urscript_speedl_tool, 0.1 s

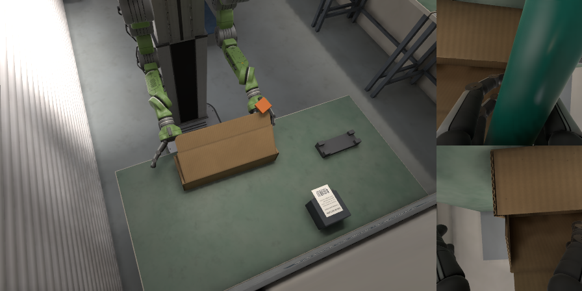R -115 969 455, 34 36 -87, 94 -4 34, 126, tips 18 -101 127, 18 102 129, -18 102 129, -18 -102 129. L 253 959 611, 35 36 -86, 92 5 39, 0, tips 18 8 145, 18 -6 145, -18 -7 146, -18 7 146. Base. Camera 1936, 4 88 48, 100 -4 0

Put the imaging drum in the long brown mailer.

speedl(in_tool([0.000, 0.000, 0.000, 0.00, 0.00, 0.00]), a=5) # right
rq_move(0) # right
set_thumb([0.000, 0.000, 0.000]) # right
set_index([0.000, 0.000, 0.000]) # right
set_middle([0.000, 0.000, 0.000]) # right
set_ring([0.000, 0.000, 0.000]) # right
speedl(in_tool([0.000, 0.000, 0.000, 0.00, 0.00, 0.00]), a=5) # left
rq_move(255) # left
set_thumb([0.000, 0.000, 0.000]) # left
set_index([0.000, 0.000, 0.000]) # left
set_middle([0.000, 0.000, 0.000]) # left
set_ring([0.000, 0.000, 0.000]) # left
set_base([0.000, 0.000, 0.00])
